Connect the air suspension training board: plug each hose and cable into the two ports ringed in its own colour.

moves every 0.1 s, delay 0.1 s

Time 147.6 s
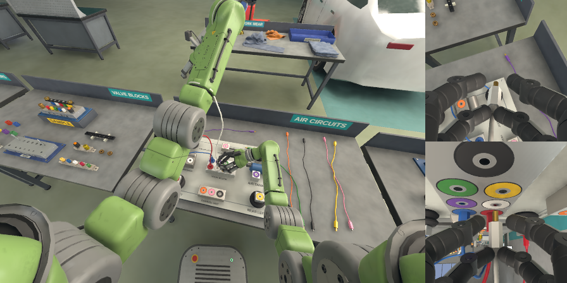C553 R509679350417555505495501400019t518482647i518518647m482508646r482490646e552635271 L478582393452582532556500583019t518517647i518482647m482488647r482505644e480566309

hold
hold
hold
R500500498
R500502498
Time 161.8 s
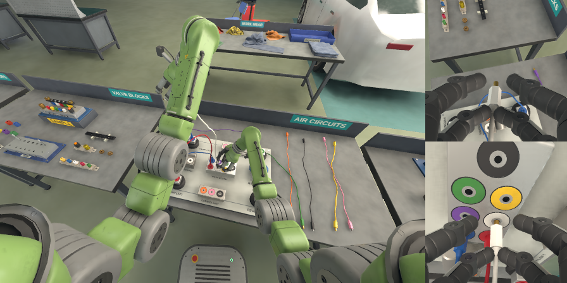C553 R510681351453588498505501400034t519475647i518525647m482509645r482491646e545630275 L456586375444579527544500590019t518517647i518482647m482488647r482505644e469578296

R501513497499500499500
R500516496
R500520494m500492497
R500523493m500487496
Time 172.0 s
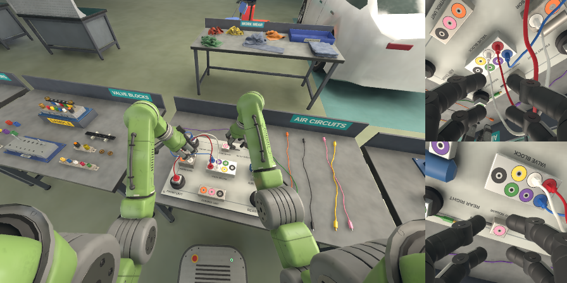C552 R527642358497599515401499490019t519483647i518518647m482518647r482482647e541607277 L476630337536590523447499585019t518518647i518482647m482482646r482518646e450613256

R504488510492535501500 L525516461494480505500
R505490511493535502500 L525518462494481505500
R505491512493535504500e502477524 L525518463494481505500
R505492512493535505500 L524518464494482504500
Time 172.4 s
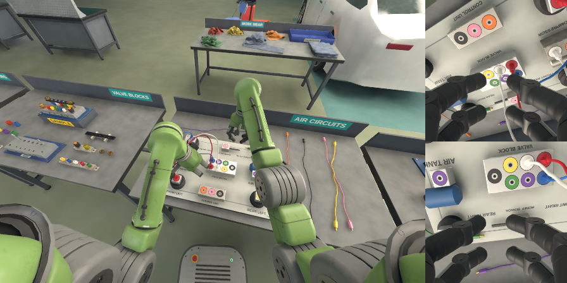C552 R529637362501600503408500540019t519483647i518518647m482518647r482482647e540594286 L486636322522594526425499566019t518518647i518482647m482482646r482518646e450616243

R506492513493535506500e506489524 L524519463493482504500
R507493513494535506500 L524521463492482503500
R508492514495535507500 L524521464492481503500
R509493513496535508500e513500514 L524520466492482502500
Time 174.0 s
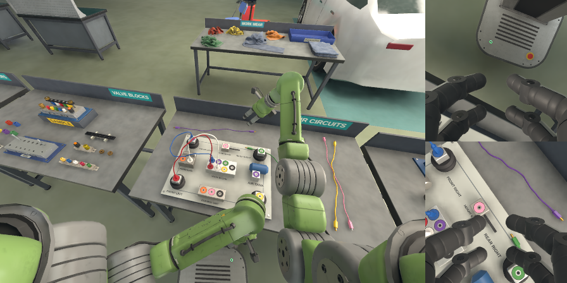C552 R544629385469588536576501565019t519483647i518518647m482518647r482482647e554597290 L523673265502599488405498470019t518518647i518482647m482482646r482518646e451617242

R503499502504513502500 L508509488497493497500
R501499501502506500500
L501501498499499499500
R500499499
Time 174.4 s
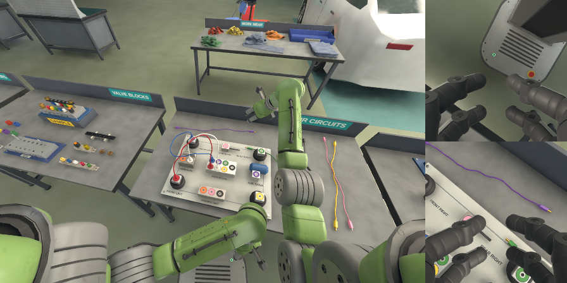C552 R546628387475585546588500547019t519483647i518518647m482518647r482482647e553601286 L528678259506599484409499460019t518518647i518482647m482482646r482518646e451619242

hold
hold
hold
B501498499
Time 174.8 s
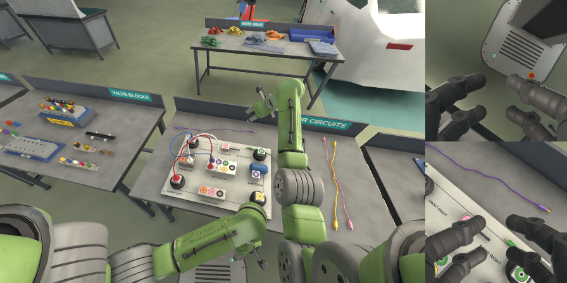C553 R547628387475585546588500547019t519483647i518518647m482518647r482482647e553601285 L528678259507598483409499459019t518518647i518482647m482482646r482518646e451619242

B504493497
B509485494
B515476490
R504502501500500501500 B520467486
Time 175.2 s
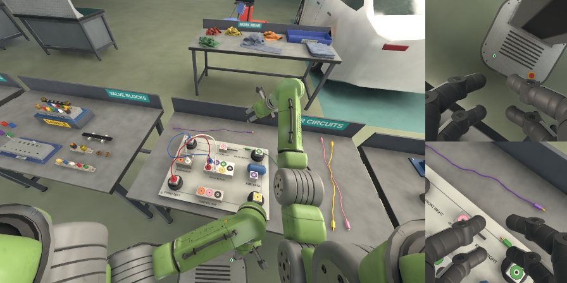C552 R547628387476585547588499547019t519483647i518518647m482518647r482482647e554601286 L529677260507598484409500459019t518518647i518482647m482483646r482518646e452619242

B524460483
B527454481
B530449478
B532445476
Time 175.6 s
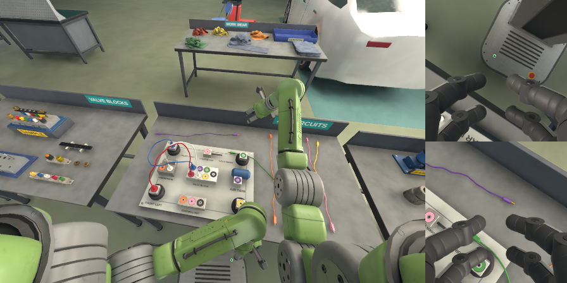C553 R547629387475585546588500547019t519483647i518518647m482518647r482482647e551601284 L528678259507598483409499459019t518518647i518482647m482482646r482518646e449619240

R500498498 B534441475
B535439475
B536438474
B536439474
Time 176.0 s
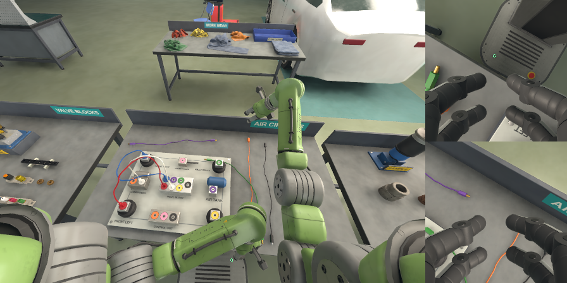C552 R547628387475585546588500547019t519483647i518518647m482518647r482482647e550601284 L528678259507598483409499459019t518518647i518482647m482482646r482518646e449619240

B535440474
B533443476
B531448478
B528452479
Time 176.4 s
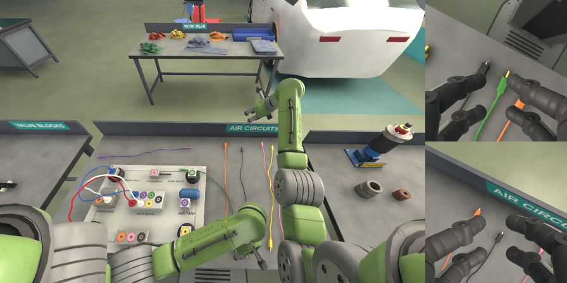C553 R546629386475585546588501547019t519483647i518518647m482518647r482482647e549601283 L527678258506598483409499459019t518518647i518482647m482482646r482518646e448618239

B524458482
B520465485
B517473489
B512481492
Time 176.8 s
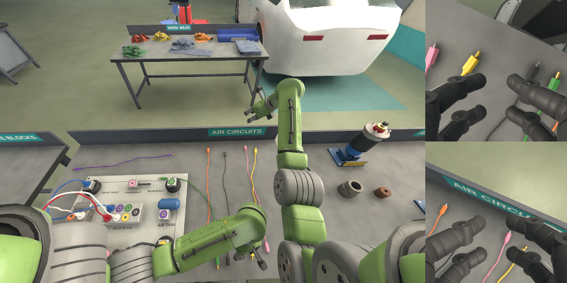C553 R546629386475585546588501547019t519483647i518518647m482518647r482482647e550601284 L527678258506598483409499459019t518518647i518482647m482482646r482518646e448618240

B507490495
hold
hold
hold
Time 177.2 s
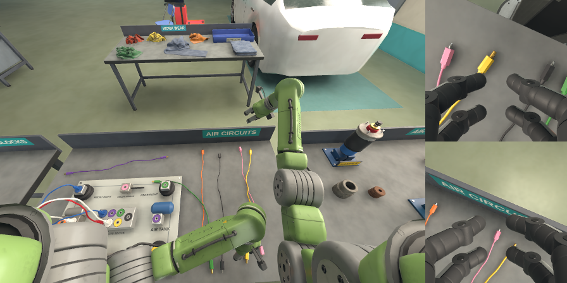C553 R546629386475585546588500547019t519483647i518518647m482518647r482482647e552601285 L527678258506598483409499459019t518518647i518482647m482482646r482518646e450618241

hold
hold
hold
hold
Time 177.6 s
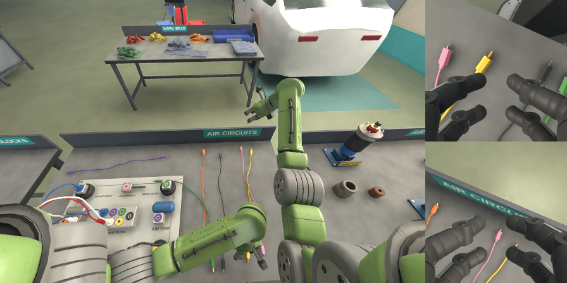C552 R547628387475585546588500547019t519483647i518518647m482518647r482482647e553601286 L528678259507598483409499459019t518518647i518482647m482482646r482518646e452619242

hold
hold
R500506497503504501500 L495498497498501499500
R503516496506509502500e499509491 L492496496494503497500e493503498
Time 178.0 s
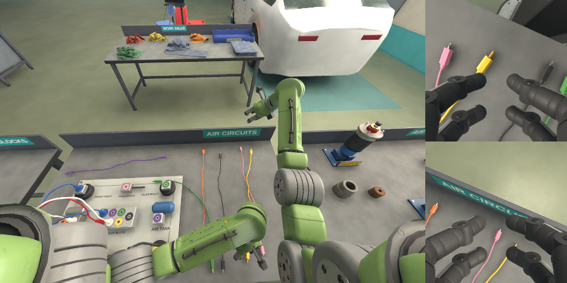C553 R546628387475585547588500547019t519483647i518518647m482518647r482482647e553601285 L528678259507598483409499459019t518518647i518482647m482482646r482518646e451619242

R506531494509515504500e499508487 L487494493490505495500e489505496
R508542493512519504500 L484492491487506494500
R509550491515521503500e496523471 L484492491488506495500e491505495
R510552492515521502500 L487494493490505496500
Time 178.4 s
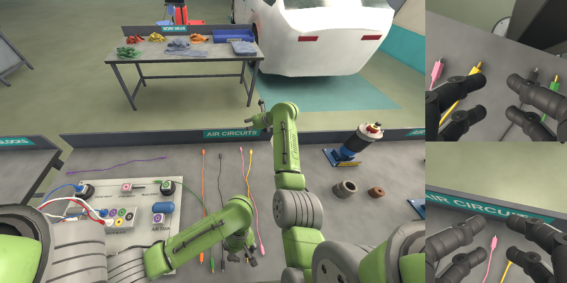C553 R550643385483577562597500526019t519483647i518518647m482518647r482482647e552608274 L522675256512594468406500466019t518518647i518482647m482483646r482518646e447620240

R510554493515521502500e496518476 L492497496493503498500e498506498
R511557494514520501500 L496499498e500505500
R511557494514519499500
R510558494514518499500
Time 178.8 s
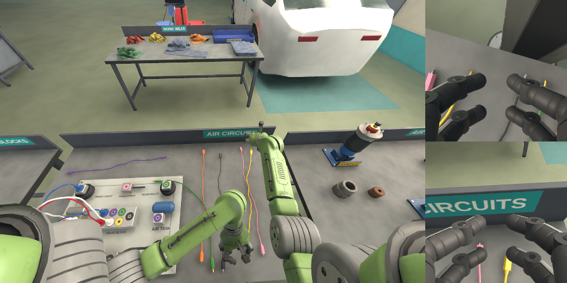C552 R555665384502563578600500497019t519483647i518518647m482518647r482482647e549616260 L520673255513591460405500470019t518518647i518482647m482482646r482518646e446621240

R508553495512516498500
R505549496510513498500
R502536497507509499500
R501524498504505499500
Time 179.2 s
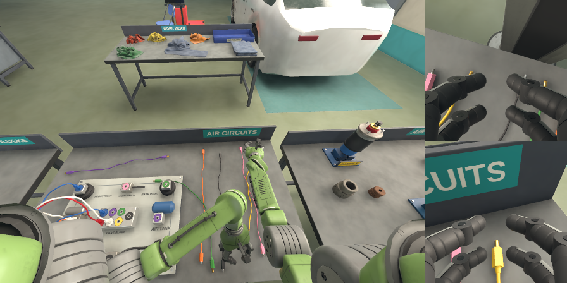C552 R559686383520551584597500477019t519483647i518518647m482518647r482482647e547629257 L520673254513591460405500470019t518518647i518482647m482482646r482518646e446621239

R500511499
hold
hold
hold
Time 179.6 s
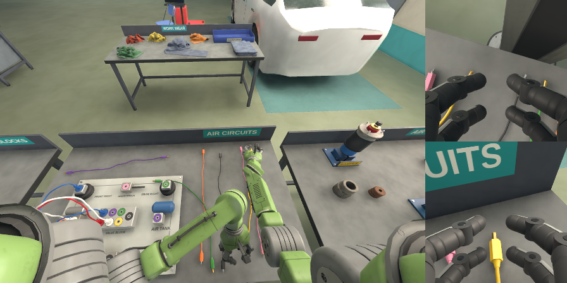C552 R559690382523548584597500474019t519483647i518518647m482518647r482482647e547634257 L520673254513591460405500470019t518518647i518482647m482482646r482518646e446621239

hold
hold
R501499500 L500500500
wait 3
R499503498
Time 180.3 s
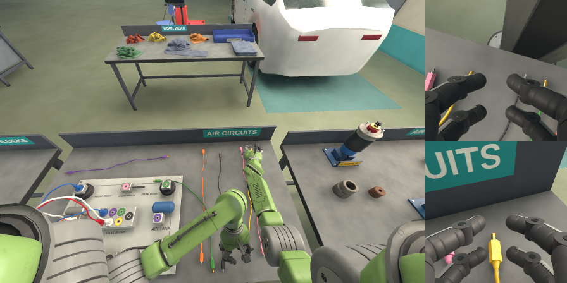C552 R559690383523549584597500474019t519483647i518518647m482518647r482482647e547634257 L520673255513591460405500470019t518518647i518482647m482482646r482518646e446621239

R499507498500500501500
R499511498
R499513498
R499513498
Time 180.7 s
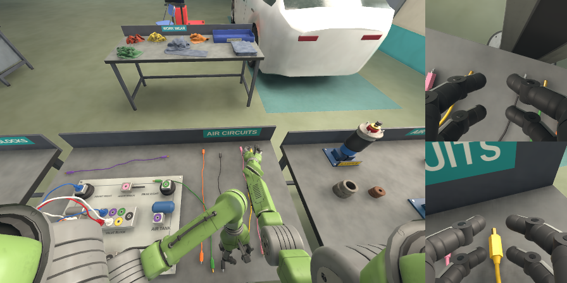C552 R559694382523549584597500474019t519483647i518518647m482518647r482482647e547635258 L520673255513591460405500470019t518518647i518482647m482482646r482518646e446621240

R500509499
R500504499
hold
R499500499
hold
Rr500509500
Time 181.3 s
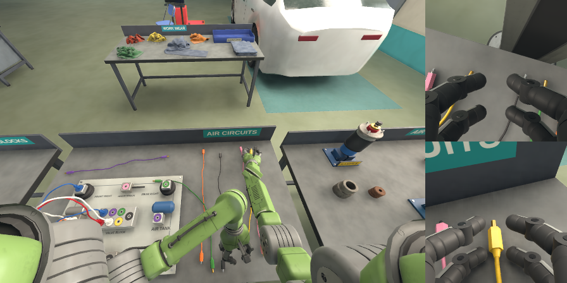C552 R559697382523549584597500474019t519483647i518518647m482518647r482482647e547637258 L520673255513591460405500470019t518518647i518482647m482482646r482518646e446621240

Rm500486498r500515497
Rm500481495r500517495
Rr500518493
Rr500516493
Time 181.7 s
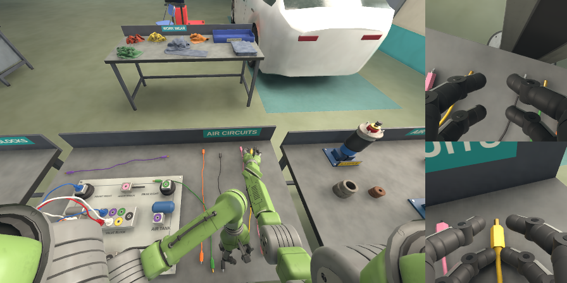C552 R559697382523549584597500474019t519483647i518518647m482511646r482492646e547637258 L520673255513591460405500470019t518518647i518482647m482482646r482518646e446621240

Rr500520489
Rr500523487
hold
hold
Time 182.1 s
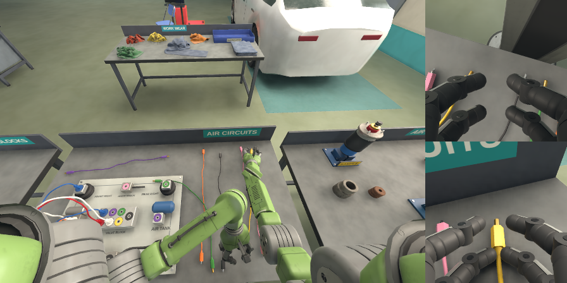C552 R559697382523549584597500474019t519483647i518518647m482512647r482493646e547637258 L520673255513591460405500470019t518518647i518482647m482482646r482518646e446621240

Rr500523487
hold
hold
R500490495499500500500 L499504499495501498500
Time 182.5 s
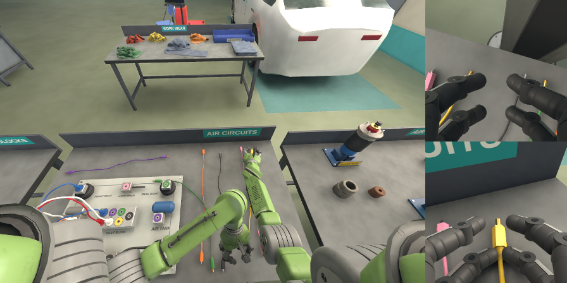C552 R559697382523549584597500474019t519483647i518518647m482513647r482494645e547637258 L520673255513591460405500470019t518518647i518482647m482482646r482518646e446621240

R501481491496500501500 L499509499490502496500
R505477486488500503500 L506516501482504495500
R510479483479500506500r500502497 L514523504476507494500
R512480491474501508500r500503495 L522525508474509493500
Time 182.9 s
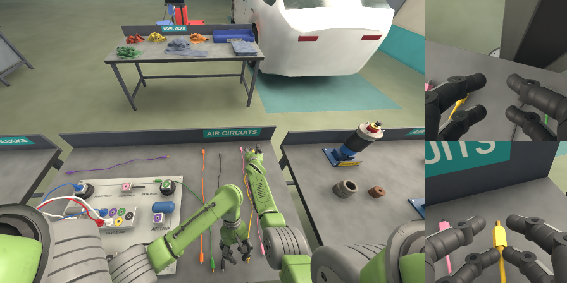C552 R560691378521559578596500473019t519483647i518518647m482514647r482496645e548631256 L521678255515580443403499474019t518518647i518482647m482482646r482518646e450623242

R513480502472502508500r500504494 L526524510475511494500
R508483506475506507500r500510493 L526518510479512496500
R503487505479510507500r500516492 L525513509484514498500
R499491501485512505500r500519492 L519511505490512499500
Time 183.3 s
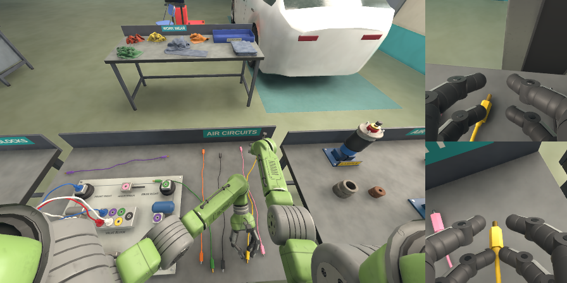C553 R564685376517584551595501468019t519483647i518518647m482510646r482491643e549618267 L531686257508555417400500491019t518518647i518482647m482482646r482518646e469625259

R496493499491511503500 L512512501495507499500
R495497497495507502500e498499512 L504511499499503499500e510502507
hold
R499498499499501500500
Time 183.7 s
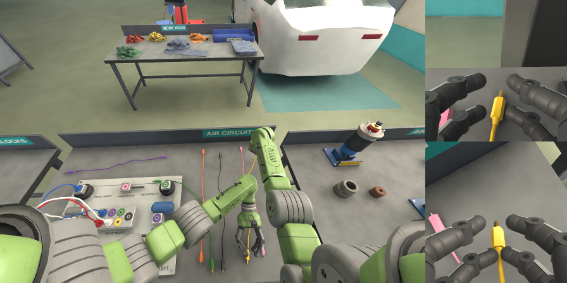C553 R563683376518591538590501456019t519483647i518518647m482512647r482494644e548612275 L535690258499548412400500501019t518518647i518482647m482482646r482518646e483624269

hold
L500500500
hold
hold
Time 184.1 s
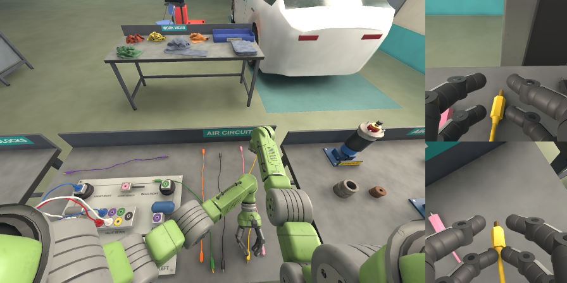C553 R563683376518591537589500455019t519483647i518518647m482512647r482494644e549612276 L535690258499548412400500501019t518518647i518482647m482483646r482518646e483624269

R499499498
R498499498
R498499498
hold
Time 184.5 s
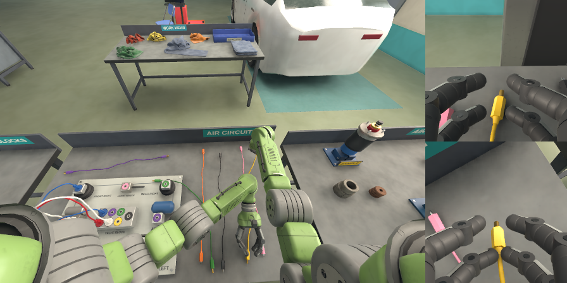C553 R563683376518591537589500455019t519483647i518518647m482512647r482494644e549613276 L535690258499548413400500501019t518518647i518482647m482482646r482518646e483624269

hold
hold
L499504499497501500500
L499507499495503500500
L499511499496503500500
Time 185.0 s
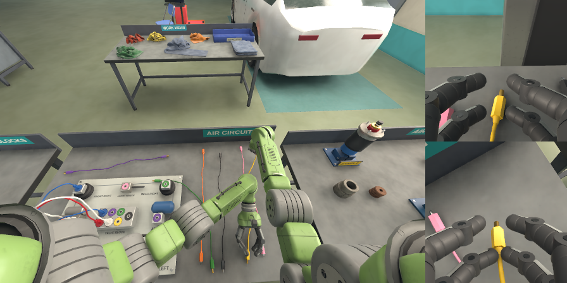C553 R563683376518591537589500455019t519483647i518518647m482512647r482494644e549613276 L535691258499547412400500502019t518518647i518482647m482482646r482518646e484624270

L500513499
L499513499500500500500
L499509499
L499504499
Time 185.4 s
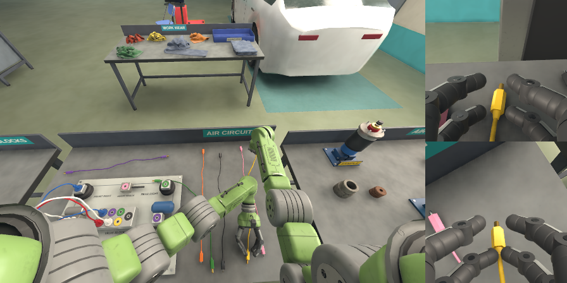C553 R563683376518591537589500455019t519483647i518518647m482512647r482494644e548613276 L535696258496543410400500504019t518518647i518482647m482482646r482518646e488625273

L499501499
hold
hold
Lm500518496r500482496
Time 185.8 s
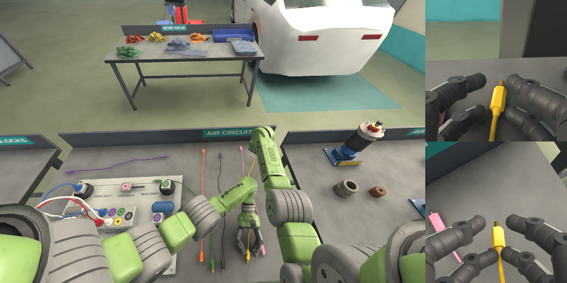C552 R563683376518591538589500455019t519483647i518518647m482512647r482494644e549613276 L535697258496544410400500504019t518518647i518482647m482483646r482518646e488626274

hold
hold
L499500499500500500500r499490498
Lm500510496r499491497
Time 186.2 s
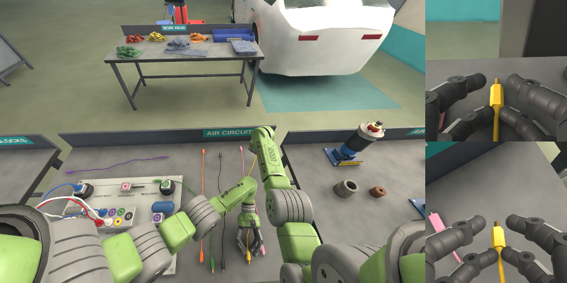C553 R563683376518591537589500455019t519483647i518518647m482512647r482494644e549613276 L535697258496544410400500504019t518518647i518482647m482491646r482511646e488626274

Lr499491497
Lr499492497
Lr499492497
Lr498492498
Lr498493498
Lr498493498
Lr498493498
Lm500508497r500493499
Lm500515492r500482492
Lm500519489
Lm500521488
Lm500523487
hold
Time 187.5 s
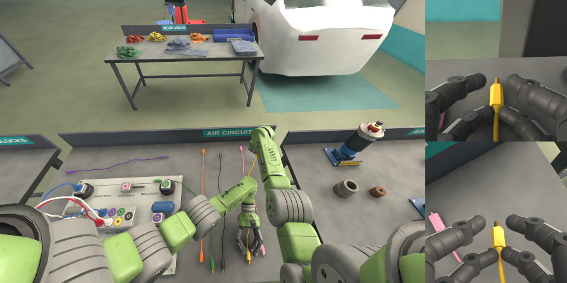C553 R563683376518591537589500455019t519483647i518518647m482512647r482495644e549613276 L535697258496544410400500504019t518517647i518482647m482491646r482510647e489626274

hold
Lm500523487
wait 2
L499499498
L499496498
L499493498
L499492499
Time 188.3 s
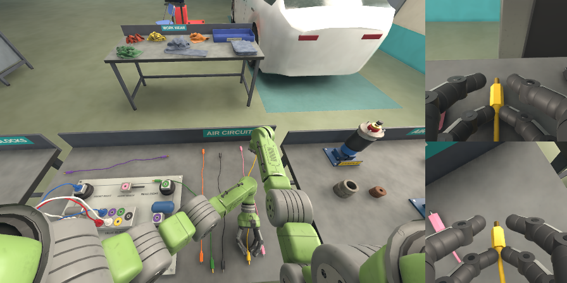C553 R563683376518591537589500455019t519483647i518518647m482512647r482495644e549613276 L535696258496544410400500504019t518517647i518482647m482492646r482511647e488626273

L498493499
L499493499
L499495499
L499496499
